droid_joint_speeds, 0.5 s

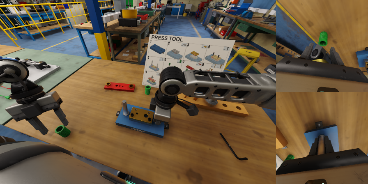R joints 86 16 -93 113 85 -87 4, 323 4 46, 0 1 -100, -100 -5 0, 20. L joints 95 118 -98 135 -74 98 -114, 154 365 75, -26 -29 -92, 74 -68 0, 56. Torso joints 414. Base. Head 19 46. Camera 114 25 409, 66 23 -72, 32 -95 0

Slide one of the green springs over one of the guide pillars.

[0.09, 0.01, 0.03, 0.04, 0.09, -0.02, 0.02, 1.00, 0.00, 0.02, -0.01, 0.01, -0.01, -0.01, -0.01, 0.49, 0.003, 0.000, 0.000, 0.000, 0.00, 0.00]
